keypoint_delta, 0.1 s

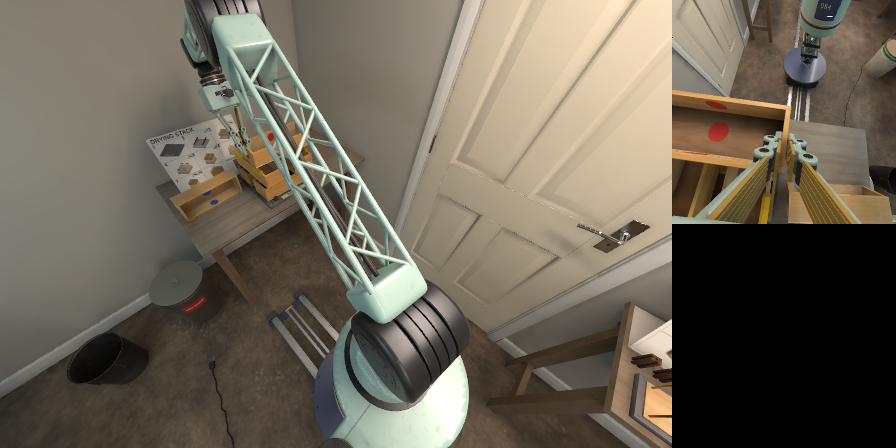R -384 518 860, 25 93 -26, -72 0 -69, 8. Base. Camera 811, 0 76 65, 100 0 0

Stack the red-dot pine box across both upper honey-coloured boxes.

R496524508506495487517496498 B500500500
